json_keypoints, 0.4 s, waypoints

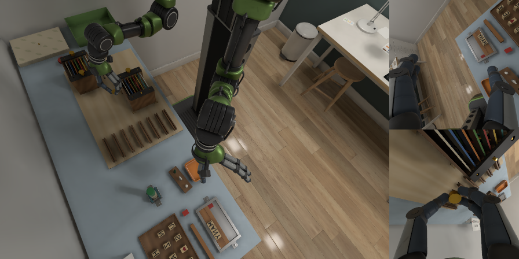R 479 -51 168, -5 45 -89, -71 61 35, 16, tips 0 -18 145, 12 15 146, -12 16 147. L 336 535 319, -18 68 -71, 67 -45 -59, 126, tips 0 75 145, 12 -74 147, -12 -74 147. Base. Camera 521 545 917, -30 -30 -91, -83 55 9
{"right": {"points": [485.3, -105.4, 275.2, 492.0, -62.2, 162.0, 466.5, -40.1, 174.6], "thumb": [0.0, -17.6, 144.8], "index": [11.5, 15.2, 146.4], "middle": [-11.5, 15.7, 146.5]}, "left": {"points": [357.3, 453.9, 404.8, 384.7, 502.4, 275.9, 286.8, 567.8, 362.4], "thumb": [0.0, 75.2, 145.4], "index": [11.5, -74.1, 146.5], "middle": [-11.5, -74.1, 146.5]}, "base": [0.0, 0.0, 0.000]}

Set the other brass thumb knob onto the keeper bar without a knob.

{"right": {"points": [418.6, -43.3, 300.0, 413.8, -16.9, 182.5, 392.6, -17.8, 185.2], "thumb": [0.0, -10.3, 142.1], "index": [11.5, 8.4, 143.6], "middle": [-11.5, 7.9, 143.8]}, "left": {"points": [357.1, 454.0, 404.9, 384.6, 502.4, 275.9, 286.7, 567.9, 362.4]}, "base": [0.0, -0.1, 0.000]}
